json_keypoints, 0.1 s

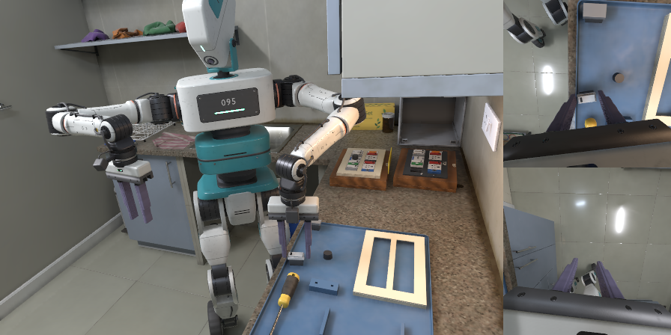R 420 -301 174, 0 0 -100, -61 -79 0, 46. L 528 113 40, 0 -1 -100, 33 94 -1, 54. Base. Camera 1340 -59 666, -92 8 -39, 14 98 -11
{"right": {"points": [419.7, -301.6, 294.2, 439.5, -275.2, 174.2, 399.7, -327.3, 174.1]}, "left": {"points": [528.0, 113.7, 160.2, 540.2, 147.8, 40.0, 515.9, 78.2, 40.4]}, "base": [0.0, 0.0, 0.000]}

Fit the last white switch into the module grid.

{"left": {"points": [527.8, 113.8, 160.3, 533.4, 129.0, 40.2, 522.3, 97.2, 40.4]}}
